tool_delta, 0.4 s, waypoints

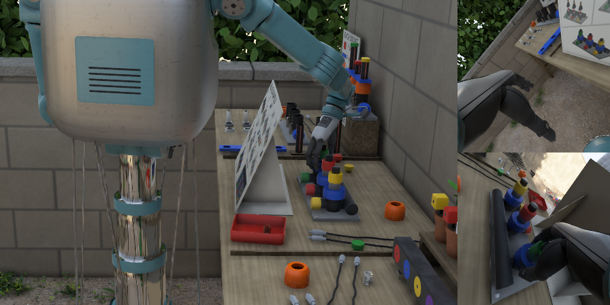R 289 595 1766, 0 100 0, -67 0 -74, 53, tips 15 12 124, 22 80 125, 4 81 125. L -152 576 1810, 0 100 0, -13 0 -99, 96, tips 15 12 123, 21 -106 124, 4 -106 125. Base. Camera 670, 1 31 95, 100 -2 0

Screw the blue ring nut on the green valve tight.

R500501502501500602482t504540489i499473494m500485496 L500500500
